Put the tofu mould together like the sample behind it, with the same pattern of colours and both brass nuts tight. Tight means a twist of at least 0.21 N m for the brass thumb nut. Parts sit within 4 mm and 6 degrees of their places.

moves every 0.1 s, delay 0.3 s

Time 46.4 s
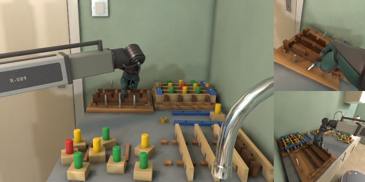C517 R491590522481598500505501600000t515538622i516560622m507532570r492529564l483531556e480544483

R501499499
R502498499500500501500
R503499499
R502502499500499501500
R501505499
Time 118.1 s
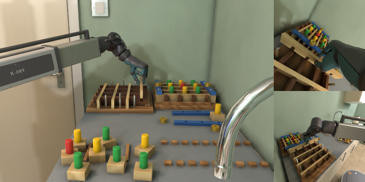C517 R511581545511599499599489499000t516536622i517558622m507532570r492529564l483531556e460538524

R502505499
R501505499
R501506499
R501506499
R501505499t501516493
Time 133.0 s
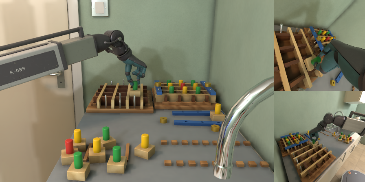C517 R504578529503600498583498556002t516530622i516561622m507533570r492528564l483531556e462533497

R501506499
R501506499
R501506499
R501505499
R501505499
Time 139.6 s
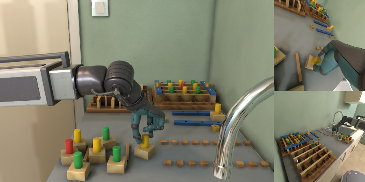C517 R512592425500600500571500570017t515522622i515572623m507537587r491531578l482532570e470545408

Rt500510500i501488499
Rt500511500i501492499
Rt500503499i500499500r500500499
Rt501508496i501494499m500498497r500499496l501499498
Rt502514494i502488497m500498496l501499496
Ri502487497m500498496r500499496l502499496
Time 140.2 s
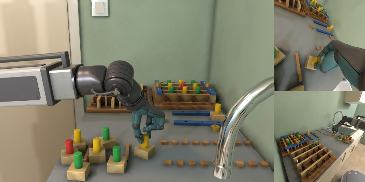C517 R512592425500600500571500570005t515530623i516562622m507537587r491531578l482532570e470544408

Rt501516495i502484496m500498496r500499496l502500496
Rm500498496r500499496l502500496
R501498500m500499496r500499496l501499496
R501493500i502486496m500499496r500499496l500499496
R501483502t502517494i502487496m500499496r500499496l500500497
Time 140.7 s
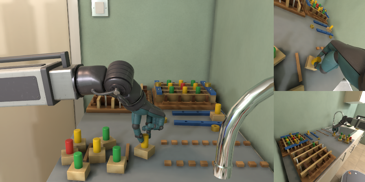C517 R512592425500600500571500570003t515531622i516562622m507534582r491530574l483531565e470544408

R501472505499499500500m500499496r500499496l500500497
R502464515499498500500m500499496r500499496
R503462530500497500500t502516495i502485496m500499496r500500496l500500498
R503466543501495500500
R500474551501494501500m500500497r500500497
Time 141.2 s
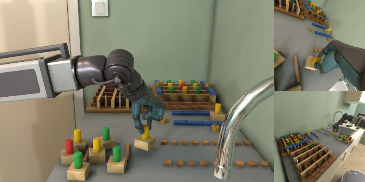C517 R512583426501600499571500571001t515531622i516562622m507532575r492528568l483530558e470539408

R496482554500494500500
R491488556500494500500
R487492556501494500500
R485495556501493500500
R483497555501493500500
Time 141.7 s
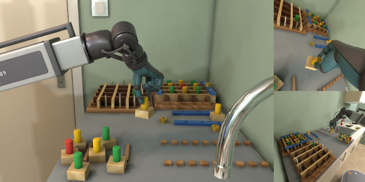C517 R512569450501600498564501577001t515531622i516563622m507532571r492528565l483531556e472526425

R481498554501494501500
R483499554501494501500
R487499556501494500500
R490500557501493500500
R490500557501493500500
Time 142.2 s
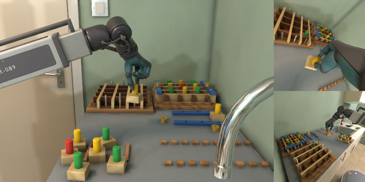C517 R503566480500600499555501583001t515531622i516563622m507532571r492528565l483531556e468524447

R491500556501493500500
R491500557501494500500
R491501557501494500500
R491501557501494500500
R491500557501493500500
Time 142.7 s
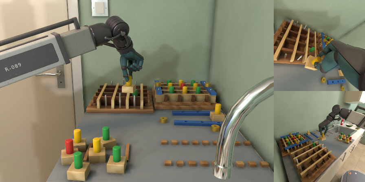C517 R497566510501600499545501589001t515531622i516563622m507532571r492528565l483531556e466523471

R491500556501493501500
R491501556502493501500
R491504556502494500500
R492509551501495500500
R494516540501495500500
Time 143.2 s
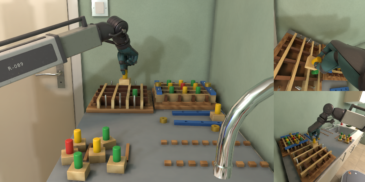C517 R492566540500600499534501594001t515531622i516563622m507532571r492528565l483531556e466523496

R497518525
R499517511
R501512503
hold
hold
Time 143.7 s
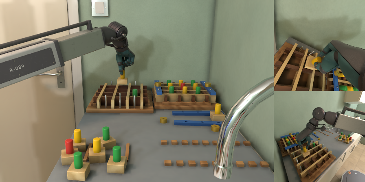C517 R488573561501600500526500596001t515531622i516563622m507532571r492528565l483531556e466527516

hold
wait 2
R501500498
hold
R501499498
hold
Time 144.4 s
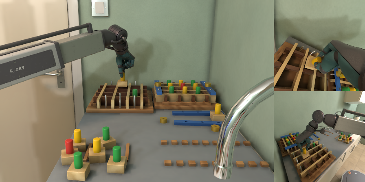C517 R488575561501600500527499596001t515531622i516563622m507532571r492528565l483531556e466530516

hold
R501500499500499500500
R502502499500498500500
R503504500500498500500
R502505500
R501506499
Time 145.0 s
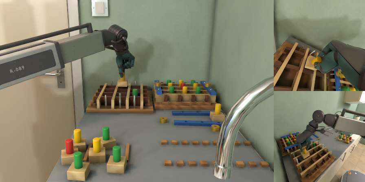C517 R488575561501600500526499597001t515531622i516563622m507532571r492528565l483531556e466530516

R501506499
R501505499
R501505499
R501505499
R501505499
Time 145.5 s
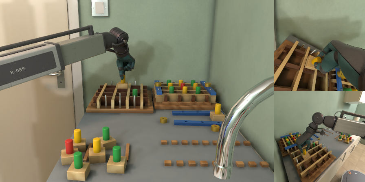C517 R489578561501600500525500597001t515531622i516563622m507532571r492528565l483531556e467532516

R501506499
R501506499
R501506499
R500505499
R500505500t501514495m500501499r500501498
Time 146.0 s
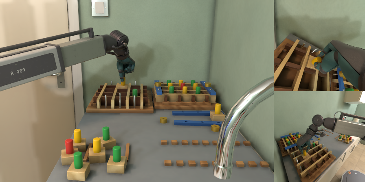C517 R489581561501600500525499597001t515531622i516563622m507532571r492528565l483531556e467535516

R501505500
R501506499
R501506499
R501505499
R501505499
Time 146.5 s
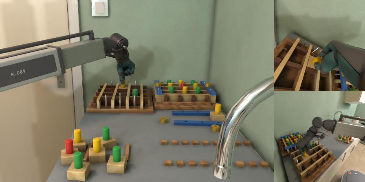C517 R489584561501600500524500597001t515531622i516563622m507532570r492528564l483531556e467538516

R501505499
R501503499
hold
hold
hold
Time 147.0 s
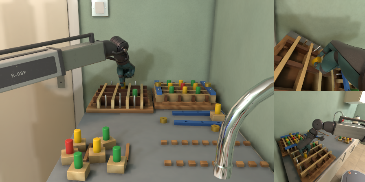C517 R489587561501600500524500597002t515531622i516562622m507533570r492529564l483531556e467540516

hold
Rt500508498i501492498r500500499
Rt500501500i500501500r500500501
R501499500t500499500r499500500
R501497499r500500499
R501490499t500499499i500501500r500500499
R501483497
R501480489500505501500t500495500i499505501m500500501r500500501
R502481479500511500500t500494500i499507500m500502505r500501505l500501505
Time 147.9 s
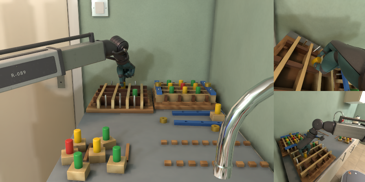C517 R489587561501600500524500597005t515529622i516564622m507533570r492529565l483531556e467540516

R503488470500516500500m500501510r500501506l500499507
R503496466500519500500i500503500m499502512l499501507
R504499464500520500500r499501503l500500504
R504500464500520500500m500502504r499501503l500501503
R505500465500519500500m500501503r499501503
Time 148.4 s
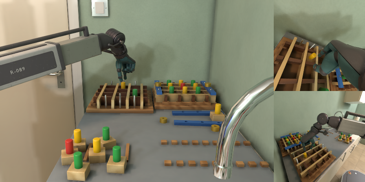C517 R489578552500600501541499591014t515523622i515571623m507534577r492529570l483530562e463533510

R505500465499519500500m500501503r500501503l500501502
R506500466499519500500m500501503r500501503l500501502
R507500467500520500500r500501503l500501502
R508500468500520500500l500501505
R509500468499519500500
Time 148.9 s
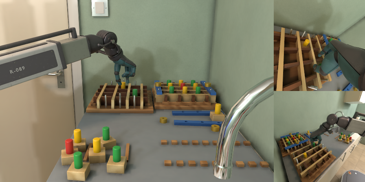C517 R491578534501600501570499572016t515523622i515572623m506536585r491531575l482531566e455533496

R510500469499519500500r500500501l500500502
R510500469499520500500l500500501
R510500469500520500500
R510500468500519500500
R511500468499519500500
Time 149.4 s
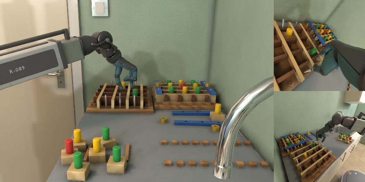C517 R495578519501600501589499546016t515523622i515572623m506536586r491532578l482532570e451534487

R511500468499520500500
R510500469499520501500
R510500468500519501500
R510500467500519500500
R510501467499520500500
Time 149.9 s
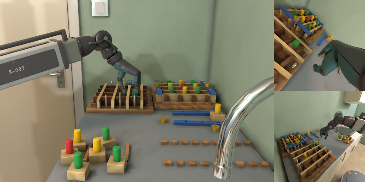C517 R500578501501600501600499509016t515523622i515572623m506536586r491532579l482532570e451534481

R510501467499520500500
R510500467499519500500
R509500465499519500500
R508500465499520500500
R507501464500520500500
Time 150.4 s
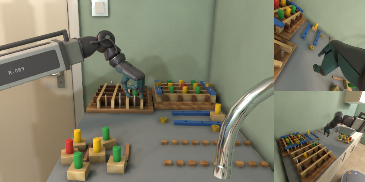C517 R504578486501600501597499477016t515523622i515572623m506536587r491532579l482532570e454534476

R507500464500519501500
R506500463499519501500
R505500463499520500500
R504500462499520500500
R503500461500519500500
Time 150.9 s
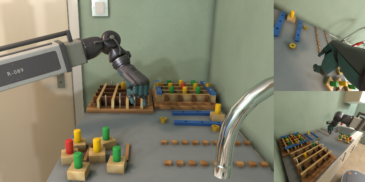C517 R507578466501600501582500442016t515523622i515572623m506536587r491532579l482532570e459534469

R502500461500519500500
R500501460499520500500
R498501460499520501500
R496500460499519501500
R495500460500519500500
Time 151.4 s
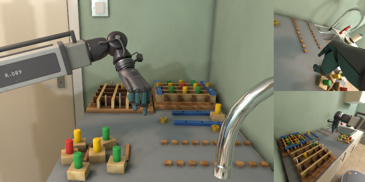C517 R508578446501600501557500418016t515523622i515572623m506536587r491532579l482532570e465534459

R493500460500520500500
R491500460499520500500
R489500461499519501500
R489502466499517501500
R490505473500514500500
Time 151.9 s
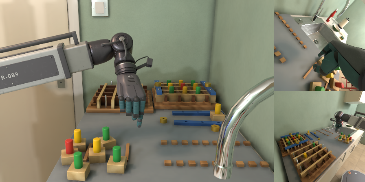C517 R505578427501600501528500404016t515523622i515572623m506536587r491532579l482532570e469534447

R493508483499509500500
R496510491499505501500
R499507496
hold
hold
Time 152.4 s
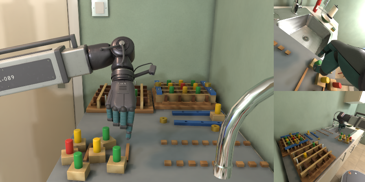C517 R499581411501600499500499400016t515523622i515572623m506536587r491532579l482532570e471535436

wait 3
R501501501
hold
hold
R501500500
hold
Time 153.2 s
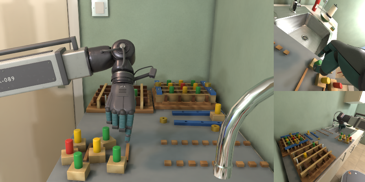C517 R499582410500600499499499400016t515523622i515572623m506536587r491532579l482532570e471537436

B499500500
B492503500
B480508500
B466514500
R497498500500500499500 B454519500
B447522500
B445522500
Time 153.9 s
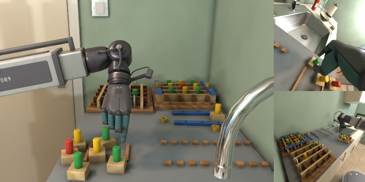C517 R494583411500600499499499400016t515523622i515572623m506536587r491532579l482532570e467537437

B447521501
B453519501
B463515500
B476509500
hold
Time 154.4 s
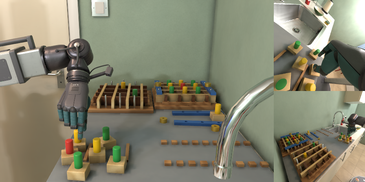C517 R465582414501600499499499400016t515523622i515572623m506536587r491532579l482532570e439537440

hold
hold
hold
hold
hold
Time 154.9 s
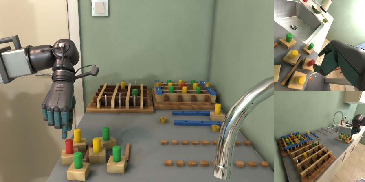C517 R457582415501600499499499400016t515523622i515572623m506536587r491532579l482532570e428537441

hold
R503510501500500501500
R505519502
R504521502500500501500
R502518500
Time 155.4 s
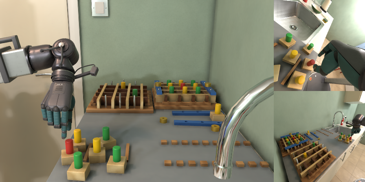C517 R456582415501600499499499400016t515523622i515572623m506536587r491532579l482532570e428537441

R501512500
R501507500
R501503500
hold
hold
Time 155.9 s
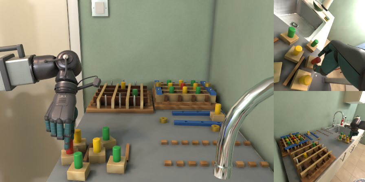C517 R457591416500600499499499400016t515523622i515572623m506536587r491532579l482532570e429544441

hold
Rt500503500i500492499
Rt501506500i501491499
Rt500509500i501491499
Rt500510500i501493499
Rt500503500i500501500
Rt501503498i501497499m500499499r500499498l501500499
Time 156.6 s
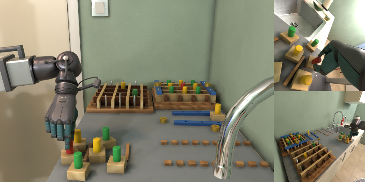C517 R457592416500600499499499400011t515526622i515566623m506536587r491532579l482532570e429544441

Rt501508496i501491498m500498496r500499496l501499496
Rt502511496i502487497l502499496
Rm500498496r500499496l502499496
Rt501511496i502488497m500498496r500499496l502500496
R501498500t501512496m500498496r500499496l501499496
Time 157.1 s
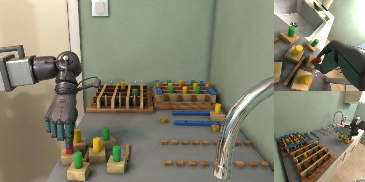C517 R457592416500600499499499400004t515530621i516563622m506536585r491531577l482532569e429544441

R501493500m500499496r500499496l501499496
R501483500m500499496r500499496l500499496
R501471500m500499496r500499496
R502462506500498500500m500499496r500499496
R506457518500495500500m500499496r500499496l501501499
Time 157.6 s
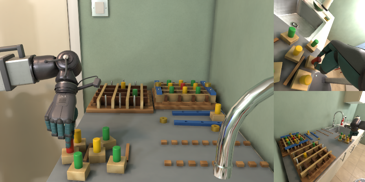C517 R457590416500600499499499400002t516531621i516562622m507533579r492530572l484530562e429544442

R509461532500491500500
R511472545500487501500m500500497r500500496l500501499
R512483552500485501500
R513490555500484500500
R513495556500484500500m500501498r500501497
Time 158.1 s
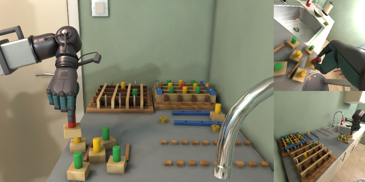C517 R459572423500600499506499400001t516531621i516562622m507531573r492528567l484530558e430528447

R514498557501483500500
R514500557501483500500
R514501556501484500500
R514501556501484500500
R514501557501483500500
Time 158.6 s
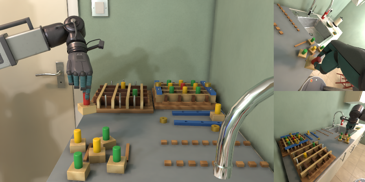C517 R465566451500600498534499406002t516531621i516562622m507532570r492529564l483531557e430523469

R514500557501483500500
R514500557501483500500
R514501556501484500500
R514501556501484500500
R514501556501483500500
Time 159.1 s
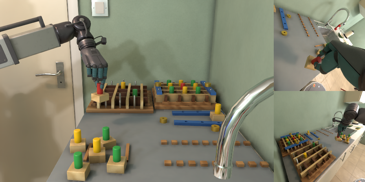C517 R472566477499600498557499418002t516531621i516562622m507533570r492529564l483531556e432523490

R514501557501483500500
R514501557501483499500
R514501556501483499500
R514502556501483500500
R514504556501484500500
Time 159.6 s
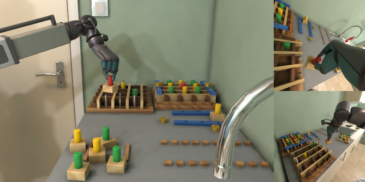C517 R479566507499600498578499438002t516531621i516562622m507533570r492529564l483531556e435522510

R513509551501486500500
R510516540501488500500
R507519526501492500500
R504518512502496500500
R502513503
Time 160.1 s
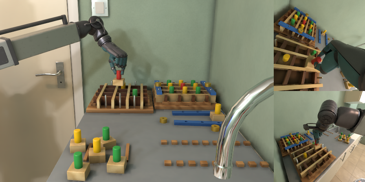C517 R486568539500600498594499465002t516531621i516562622m507533570r492529564l483531556e440523530

hold
hold
hold
hold
hold
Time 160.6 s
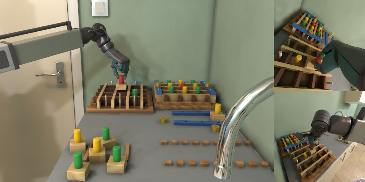C517 R488575546500600499596500472002t516531621i516562622m507533570r492529564l483531556e441529534

R501499498
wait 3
R501501498499499499500
R502503498497497497500
R502504498497497497500
R501504499
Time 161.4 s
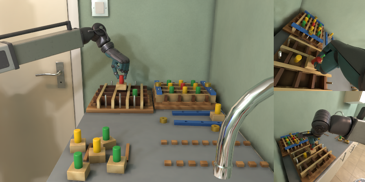C517 R488575546500600499596500472002t516531621i516562622m507533570r492529564l483531556e441529534

R500504499
R501504499
R501505499
R501506499
R500506499
